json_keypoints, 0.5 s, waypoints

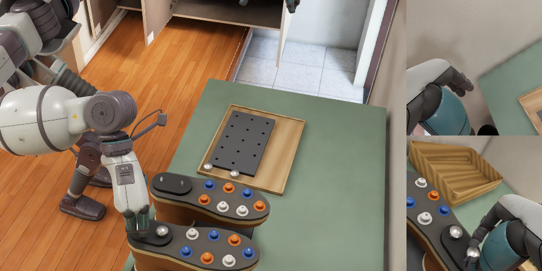R 624 -758 195, 1 0 -100, 43 -90 0, 7, tips 25 38 153, 27 75 155, 9 56 78. L 761 -24 346, 0 0 -100, -100 0 0, 119, tips 22 14 152, 30 -130 154, 6 -130 154. Base. Camera 921 -1332 1052, -19 70 -69, 97 26 0
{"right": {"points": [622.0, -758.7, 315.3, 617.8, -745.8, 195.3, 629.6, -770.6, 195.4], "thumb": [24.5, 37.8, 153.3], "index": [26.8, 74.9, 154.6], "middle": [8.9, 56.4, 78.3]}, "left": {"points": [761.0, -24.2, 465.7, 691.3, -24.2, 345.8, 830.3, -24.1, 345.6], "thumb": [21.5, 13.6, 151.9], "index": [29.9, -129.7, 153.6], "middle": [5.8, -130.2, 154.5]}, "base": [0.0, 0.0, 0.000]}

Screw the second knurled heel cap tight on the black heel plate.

{"right": {"points": [621.4, -758.3, 315.7, 616.1, -744.8, 195.7, 628.4, -771.1, 195.7], "thumb": [24.5, 36.6, 153.3], "index": [26.8, 76.0, 154.7], "middle": [8.9, 56.4, 78.2]}, "left": {"points": [760.4, -24.2, 466.0, 690.7, -24.3, 346.1, 829.7, -24.2, 345.9]}, "base": [0.5, -0.5, -0.001]}
